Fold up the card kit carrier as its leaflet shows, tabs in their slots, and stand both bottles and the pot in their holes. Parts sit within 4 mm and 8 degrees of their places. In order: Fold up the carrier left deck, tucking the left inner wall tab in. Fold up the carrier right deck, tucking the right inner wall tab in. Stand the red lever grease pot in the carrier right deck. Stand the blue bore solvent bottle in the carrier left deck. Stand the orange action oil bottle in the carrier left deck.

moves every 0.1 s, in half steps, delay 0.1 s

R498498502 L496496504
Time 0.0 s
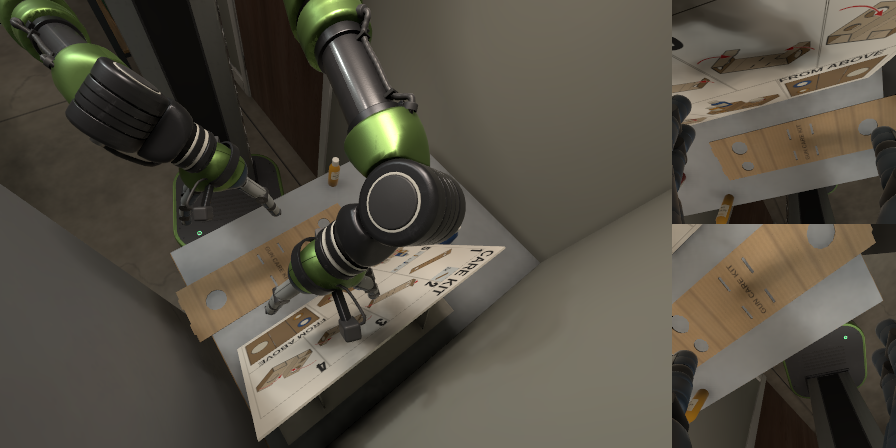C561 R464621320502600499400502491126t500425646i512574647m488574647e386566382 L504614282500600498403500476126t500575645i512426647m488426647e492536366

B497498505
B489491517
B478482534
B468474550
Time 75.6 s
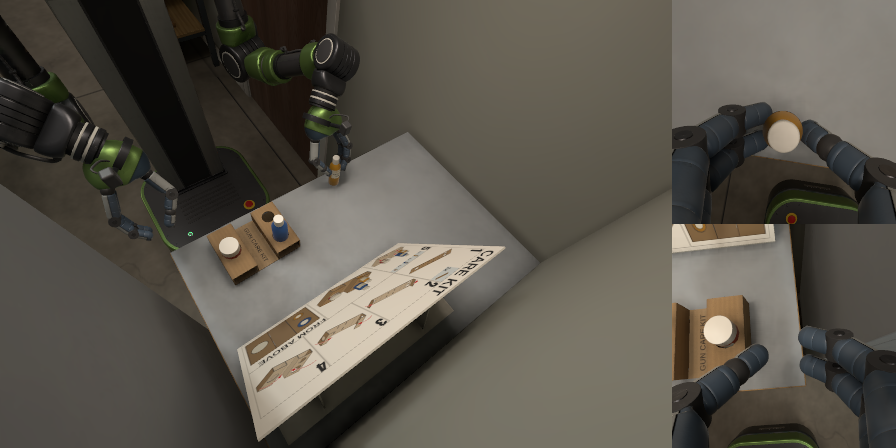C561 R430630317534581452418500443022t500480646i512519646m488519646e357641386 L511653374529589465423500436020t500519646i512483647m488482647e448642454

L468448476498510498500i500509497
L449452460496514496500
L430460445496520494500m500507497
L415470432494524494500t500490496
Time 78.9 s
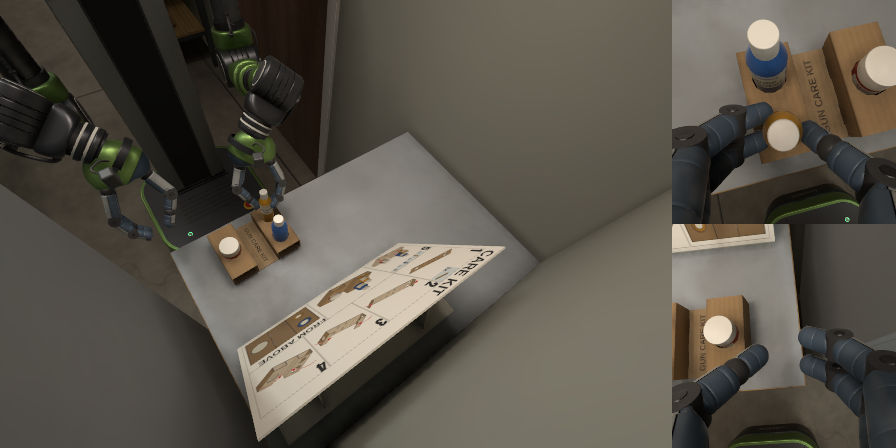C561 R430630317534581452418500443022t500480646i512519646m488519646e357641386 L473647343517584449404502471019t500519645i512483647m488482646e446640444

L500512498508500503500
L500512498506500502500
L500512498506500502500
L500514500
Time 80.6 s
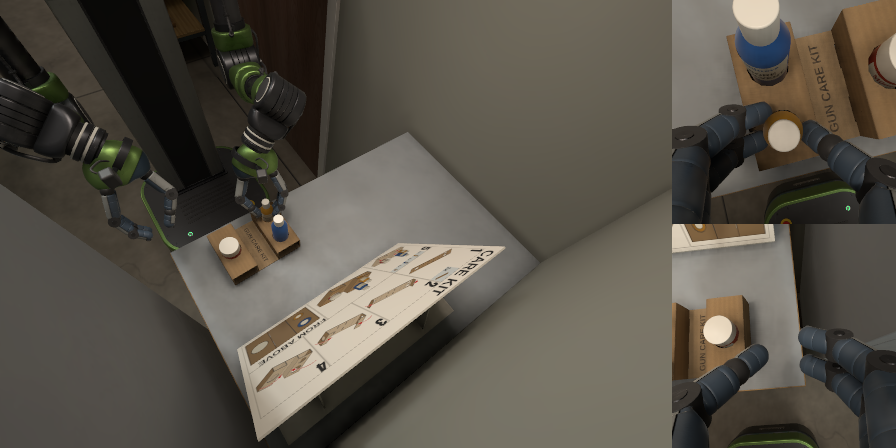C561 R430630317534581452418500443022t500480646i512519646m488519646e357641386 L473654342515588456404502471020t500520646i512483647m488482647e447640442

L493452515t500503500i500496500m500496500
L494438521t500509500i500490500m500492500
L500430526500498500500t500514500i500484499m500486500
L509428533498494500500
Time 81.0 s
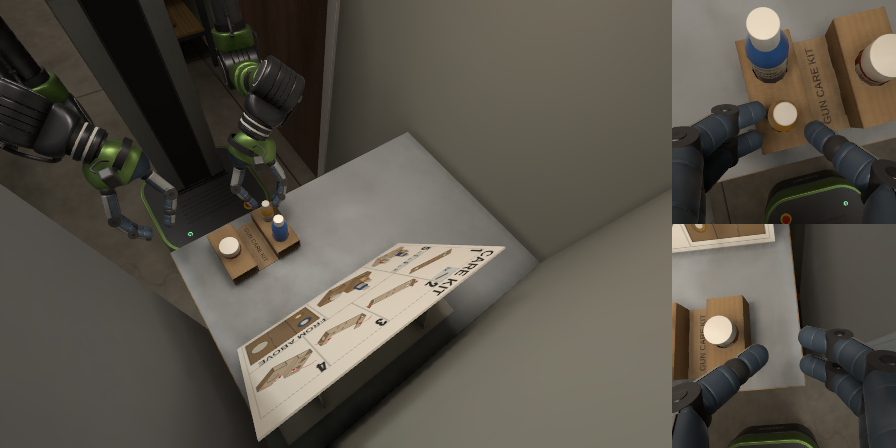C561 R430630317534581452418500443022t500480646i512519646m488519646e357641386 L473646344515588456404502471033t500526646i512476648m488476647e448640441

L527432542496490498500i500491499m500491500
L546442549494484498500
L568454555492480497500i500499500
L581464560490476497500
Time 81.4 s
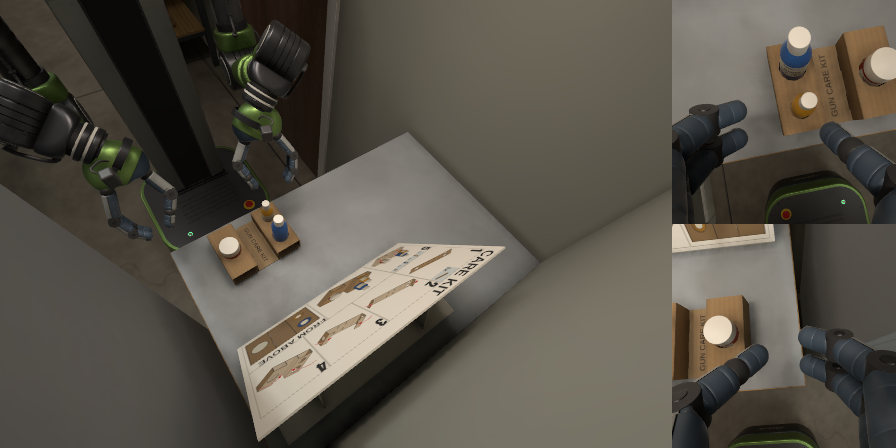C561 R430630317534581452418500443022t500480646i512519646m488519646e357641386 L478635351518587454406501465053t500536646i512465647m488465647e449639441

L581472558490476495500
L572478551492478497500
L553484538494484496500
L536490525496488496500
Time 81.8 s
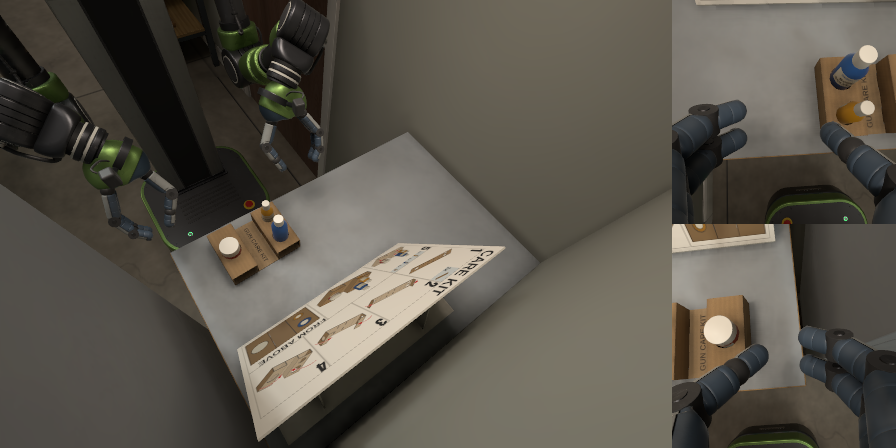C561 R430630317534581452418500443022t500480646i512519646m488519646e357641386 L491631360526584452412501453054t500536646i512465647m488465647e451640445

L519494515
hold
hold
hold
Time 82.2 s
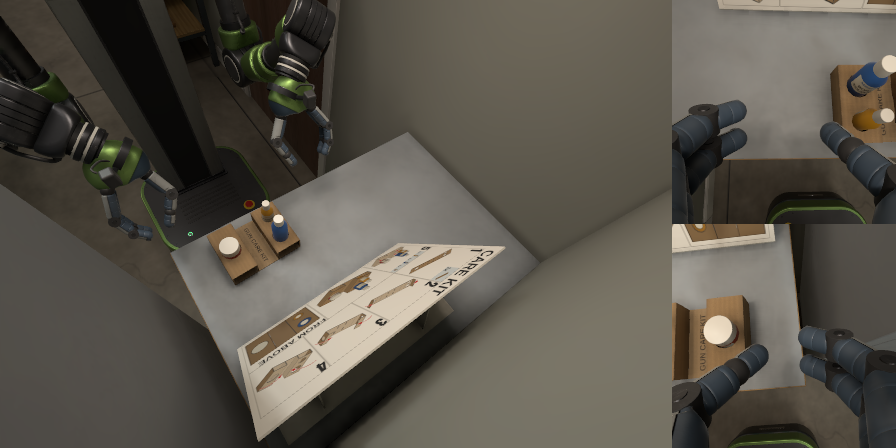C561 R430630317534581452418500443022t500480646i512519646m488519646e357641386 L495630362529583452414501449054t500536646i512465647m488465647e452640447

hold
hold
hold
hold
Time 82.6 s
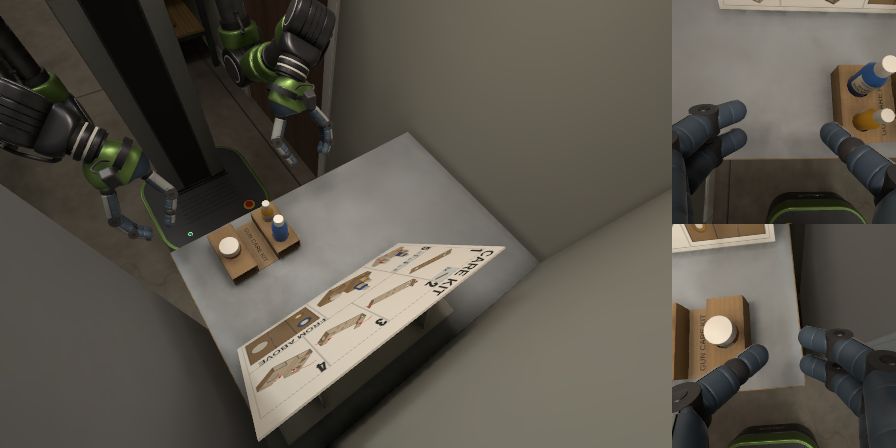C561 R430630317534581452418500443022t500480646i512519646m488519646e357641386 L495630362529583452414501449054t500536646i512465647m488465647e451640447

hold
hold
hold
hold
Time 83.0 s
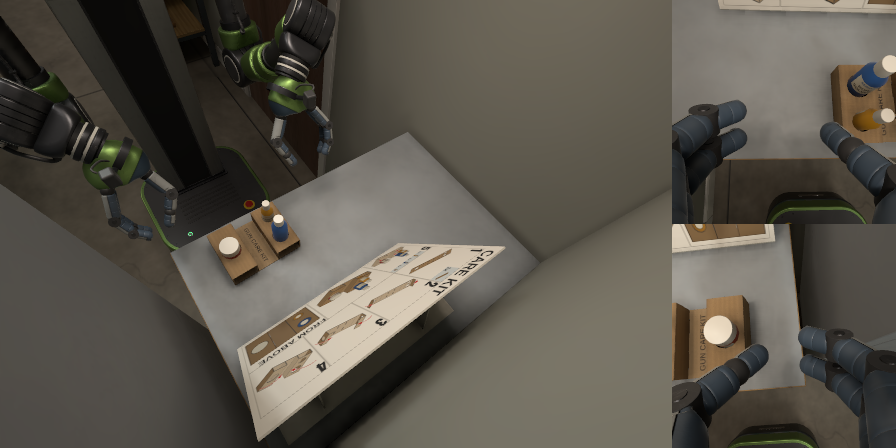C561 R430630317534581452418500443022t500480646i512519646m488519646e357641386 L495630362529583452414501449054t500536646i512465647m488465647e452640447

done
